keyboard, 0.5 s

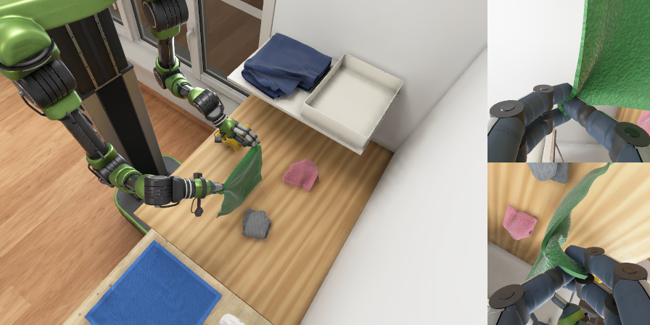R -47 942 467, 39 82 42, -91 40 8, 0, tips 0 2 142, 12 5 147, -12 -5 143. L 87 946 657, 82 3 -57, -2 100 2, 0, tips 0 3 144, 12 -4 147, -12 -3 146. Base. Camera 1241, 4 85 52, 100 -5 0

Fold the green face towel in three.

R> d2 r2 w2 k14 q5 j12
